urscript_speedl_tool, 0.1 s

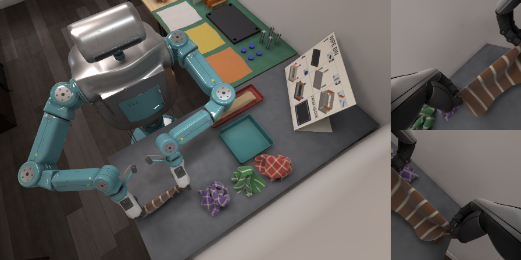R -265 898 88, 0 100 0, 52 0 -86, 0, tips 16 43 122, 22 57 124, 4 56 124. L -96 898 190, 0 100 0, -52 0 85, 0, tips 15 -43 123, 19 -55 125, 4 -54 124. Base. Camera 1781, -4 90 44, 100 5 0

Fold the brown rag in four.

speedl(in_tool([-0.003, 0.016, 0.044, 0.00, 0.00, 0.00]), a=5) # right
rq_move(255) # right
set_thumb([0.000, 0.000, 0.000]) # right
set_index([0.000, 0.000, 0.000]) # right
set_middle([0.000, 0.000, 0.000]) # right
speedl(in_tool([0.011, -0.018, 0.051, 0.00, 0.00, 0.00]), a=5) # left
rq_move(255) # left
set_thumb([0.000, 0.000, 0.000]) # left
set_index([0.000, 0.000, 0.000]) # left
set_middle([0.000, 0.000, 0.000]) # left
set_base([0.000, 0.000, 0.00])
